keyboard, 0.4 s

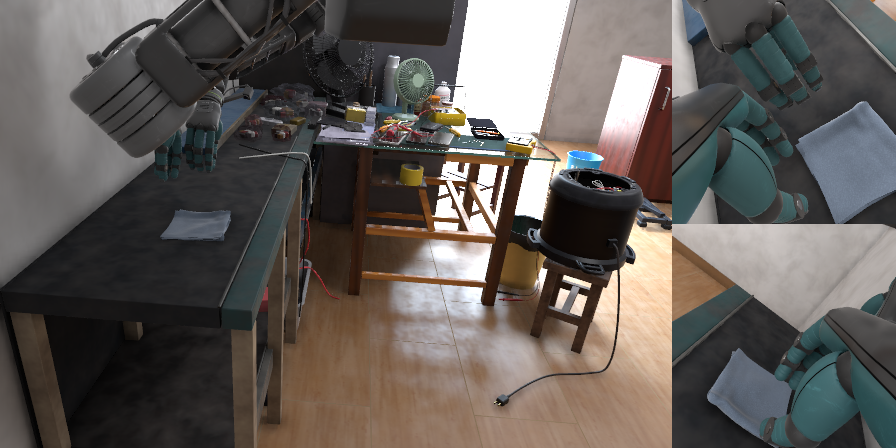R -252 361 1048, 0 97 -23, 1 -23 -97, 38, tips 15 20 125, 21 73 125, 4 73 126, -13 74 121. L -310 349 952, -1 97 -23, 1 -23 -97, 38, tips 15 -21 125, 21 -73 125, 4 -73 125, -12 -74 122. Base. Camera 1097, 3 42 91, 100 -6 0

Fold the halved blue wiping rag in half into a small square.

R> a52 r24 w16 i11 L> a10 r15 s83 i11 x1
